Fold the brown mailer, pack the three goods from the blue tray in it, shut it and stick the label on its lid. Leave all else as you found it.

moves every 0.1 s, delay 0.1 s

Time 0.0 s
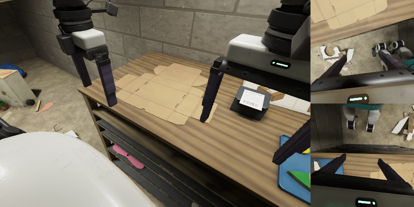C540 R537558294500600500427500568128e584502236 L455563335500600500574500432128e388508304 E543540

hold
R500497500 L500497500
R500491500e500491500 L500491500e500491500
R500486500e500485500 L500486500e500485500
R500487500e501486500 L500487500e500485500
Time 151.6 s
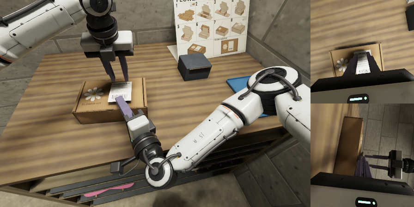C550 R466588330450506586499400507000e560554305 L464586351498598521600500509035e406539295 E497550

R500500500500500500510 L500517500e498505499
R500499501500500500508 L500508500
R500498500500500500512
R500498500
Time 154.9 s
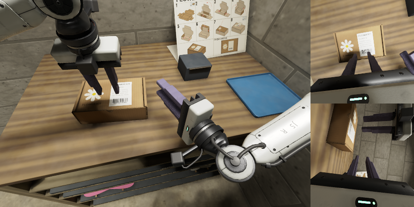C550 R500574330450506586499400507039e596536297 L458576329498598521600500509052e392530287 E497550

L461471490e473485474
L464472491e477482474
L478484495e487486483
L493495498
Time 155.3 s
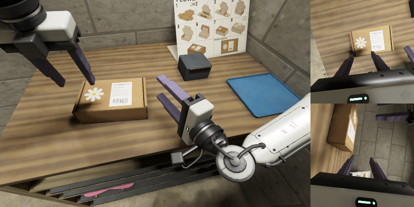C550 R500574330450506586499400507060e596536297 L441564324499598522600499509070e380523275 E497550

hold
hold
hold
R500501500
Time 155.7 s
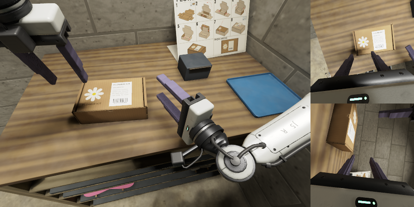C550 R500573330450506586499400507060e596536297 L439562324498598521600500509070e379521274 E497550

hold
hold
hold
hold
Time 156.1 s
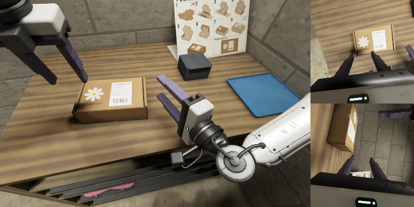C550 R500574330450506586499400507060e596536297 L439562324498598521600500509070e379521274 E497550

hold
hold
hold
hold
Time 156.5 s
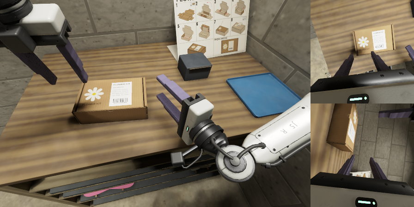C550 R500574330450506586499400507060e596536297 L439562324498598521600500509070e379521274 E497550

done
